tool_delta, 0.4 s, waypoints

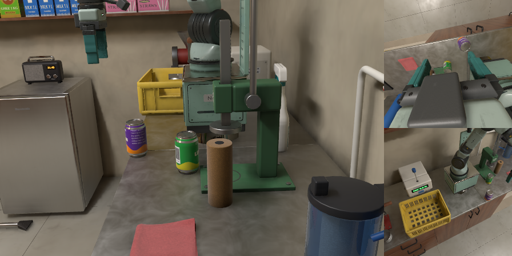R -261 125 983, 0 100 0, -1 0 100, 94. Camera 1338, -1 33 94, 100 4 0

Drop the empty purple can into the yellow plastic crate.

R440581627500500505500
